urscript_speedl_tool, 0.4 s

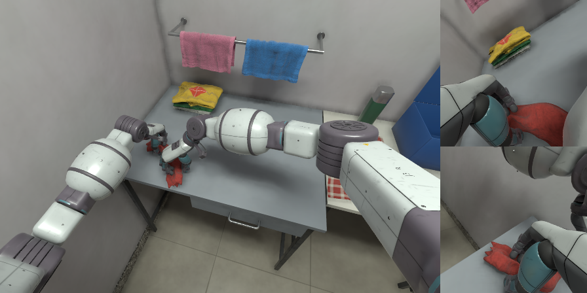R -178 740 521, 0 100 0, -100 0 -8, 37, tips 21 29 153, 30 86 154, 6 86 155. L -274 740 649, -1 100 0, -14 -1 -99, 36, tips 21 -30 153, 30 -86 155, 5 -87 155. Base. Head 0 49. Camera 1543, 0 75 66, 100 0 0

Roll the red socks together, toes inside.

speedl(in_tool([0.000, 0.000, 0.000, 0.00, 0.00, 0.00]), a=5) # right
rq_move(177) # right
set_thumb([0.000, 0.000, 0.000]) # right
set_index([0.000, 0.000, 0.000]) # right
set_middle([0.000, 0.000, 0.000]) # right
speedl(in_tool([0.000, 0.000, 0.000, 0.00, 0.00, 0.00]), a=5) # left
rq_move(176) # left
set_thumb([0.000, 0.000, 0.000]) # left
set_index([0.000, 0.000, 0.000]) # left
set_middle([0.000, 0.000, 0.000]) # left
set_base([-0.029, -0.006, -0.055])
set_head([0.00, 0.00])
